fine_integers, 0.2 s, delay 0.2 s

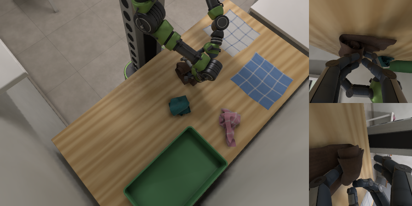R 311 -74 838, -83 17 -53, -52 12 85, 62, tips 0 -40 145, 12 39 147, -12 39 147. L 345 -36 841, -14 -78 -60, 99 -17 -1, 4, tips 0 11 146, 12 -10 147, -12 -10 147. Base. Camera 587 -572 1750, -24 23 -94, 68 73 1
31086,-7415,83815,14556,-18039,-9908,6239,0,-4042,14546,1151,3920,14680,-1152,3894,14661,34462,-3577,84116,18302,15458,-9151,392,0,1096,14566,1152,-1044,14660,-1151,-967,14671,0,0,0

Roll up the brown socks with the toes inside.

30798,-7442,84106,14685,-18208,-9725,6156,0,-3990,14543,1152,3899,14683,-1152,3854,14658,34525,-4001,83438,18303,15465,-9140,422,0,1148,14609,1152,-1013,14649,-1151,-999,14683,-10,-18,1
